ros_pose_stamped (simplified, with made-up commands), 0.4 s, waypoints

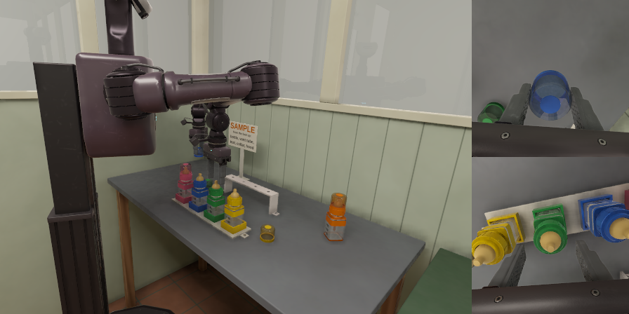R 345 4 165, 0 0 -100, -29 96 0, 63. L 386 486 140, 0 1 -100, 70 71 1, 48. Base. Camera 80 -915 518, 33 90 -27, 94 -33 4
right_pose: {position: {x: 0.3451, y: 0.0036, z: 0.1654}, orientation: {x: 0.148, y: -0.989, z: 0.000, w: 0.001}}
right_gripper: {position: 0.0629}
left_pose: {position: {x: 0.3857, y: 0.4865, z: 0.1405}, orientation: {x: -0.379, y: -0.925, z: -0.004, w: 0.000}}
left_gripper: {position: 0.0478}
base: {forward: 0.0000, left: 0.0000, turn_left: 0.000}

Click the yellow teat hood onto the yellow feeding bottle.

right_pose: {position: {x: 0.3897, y: -0.0171, z: 0.1885}, orientation: {x: 0.109, y: -0.994, z: 0.001, w: 0.001}}
right_gripper: {position: 0.0679}
left_pose: {position: {x: 0.3658, y: 0.3893, z: 0.1628}, orientation: {x: -0.379, y: -0.925, z: 0.001, w: 0.002}}
left_gripper: {position: 0.0380}
base: {forward: -0.0002, left: -0.0001, turn_left: 0.000}
